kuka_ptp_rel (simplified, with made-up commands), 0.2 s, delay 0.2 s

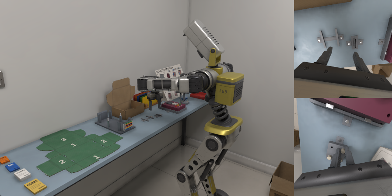R joints 75 59 -93 90 -98 74 -88, 458 -335 31, 0 0 -100, 86 51 0, 15. L joints 84 23 -97 92 -96 81 50, 448 62 82, 0 0 -100, -33 -94 0, 66. Torso joints 397. Base. Camera -586 1396 727, 61 -73 -32, -77 -64 0

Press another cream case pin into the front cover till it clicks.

R: PTP_REL {A1 1.13, A2 0.61, A3 0.57, A4 1.07, A5 0.49, A6 1.56, A7 0.20}
R: GRIP(0.3)
L: PTP_REL {A1 0.01, A2 0.05, A3 0.00, A4 0.09, A5 -0.02, A6 -0.01, A7 0.04}
